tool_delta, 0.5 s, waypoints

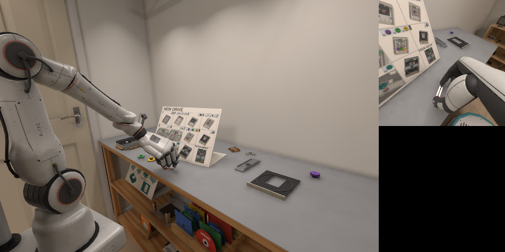R -128 383 855, 9 93 36, 94 4 -35, 25, tips 22 34 177, 21 99 178, 9 62 106, -14 57 94, -31 56 84. Base. Camera 419, -2 23 97, 100 7 0

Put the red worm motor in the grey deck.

R498500507500500501499t500500500i500500500m500500500r499500500l501500500 B500500500
